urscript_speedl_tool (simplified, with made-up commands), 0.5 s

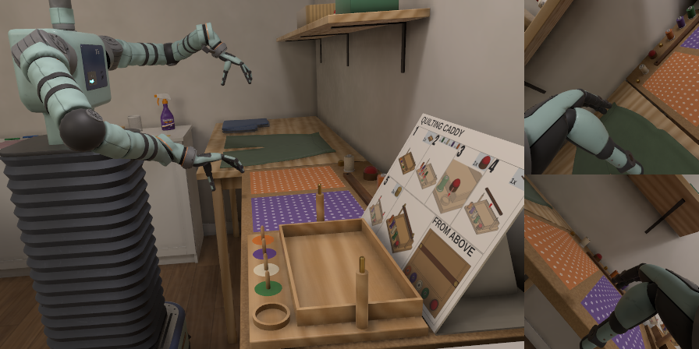R -128 351 1155, 47 88 7, 86 -48 17, 81, tips 13 -10 103, 18 89 104, 3 90 105. L -104 101 1563, 0 100 0, -100 0 -4, 81, tips 13 10 103, 18 -89 104, 3 -90 105. Base. Camera 424, -2 29 96, 100 7 0

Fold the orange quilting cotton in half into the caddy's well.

right: speedl(in_tool([-0.004, -0.007, 0.003, 0.01, 0.01, 0.05]), a=5)
right: rq_move(0)
right: set_thumb([0.000, 0.000, 0.000])
right: set_index([0.000, 0.000, 0.000])
right: set_middle([0.000, 0.000, 0.000])
left: speedl(in_tool([0.000, 0.000, 0.000, 0.00, 0.00, 0.00]), a=5)
left: rq_move(0)
left: set_thumb([0.000, 0.000, 0.000])
left: set_index([0.000, 0.000, 0.000])
left: set_middle([0.000, 0.000, 0.000])
set_base([0.000, 0.000, 0.000])
